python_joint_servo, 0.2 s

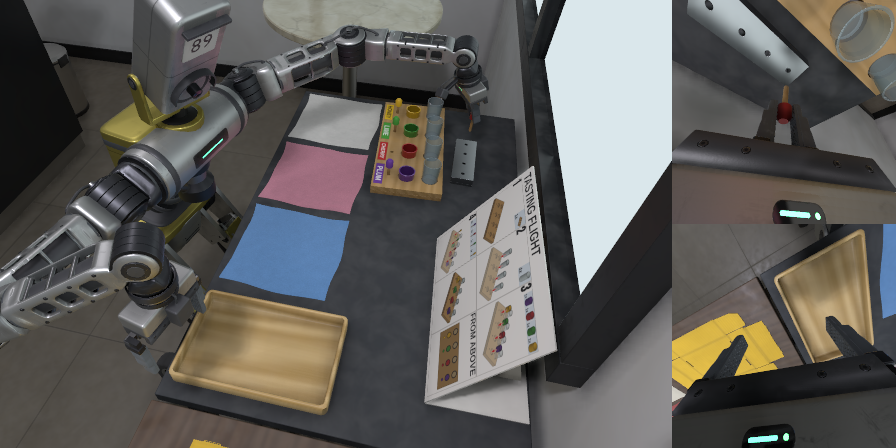R joints 146 84 -115 116 -70 115 -144, 305 -381 982, 0 0 -100, 0 100 0, 110. L joints 110 54 -114 46 94 -75 29, 569 564 904, 27 21 -94, -62 79 0, 19. Torso joints 272. Base. Camera 697 -627 1665, -28 62 -73, 90 43 1
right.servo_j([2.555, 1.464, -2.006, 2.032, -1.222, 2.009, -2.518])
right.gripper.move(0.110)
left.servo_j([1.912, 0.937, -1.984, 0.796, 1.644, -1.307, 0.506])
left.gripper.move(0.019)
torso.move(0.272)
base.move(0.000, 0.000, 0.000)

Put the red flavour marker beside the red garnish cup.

left.servo_j([1.996, 0.933, -2.013, 0.805, 1.654, -1.365, 0.494])
left.gripper.move(0.000)
